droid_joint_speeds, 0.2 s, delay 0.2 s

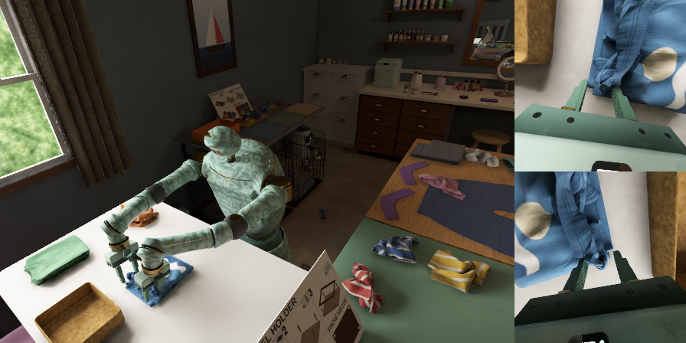R joints 108 0 -65 34 110 -111 -22, 735 -61 40, 11 17 -98, 99 -1 11, 48. L joints 112 6 -80 37 122 -105 -26, 737 86 42, 11 -18 -98, -99 0 -11, 45. Torso joints 135. Base. Camera 1081 853 920, -69 -53 -49, -59 81 -6

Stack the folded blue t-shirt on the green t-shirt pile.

[0.01, 0.13, -0.03, 0.27, -0.16, 0.14, 0.16, 0.53, 0.04, 0.08, 0.00, 0.12, -0.20, 0.21, 0.04, 0.54, 0.000, 0.000, 0.000, 0.00]
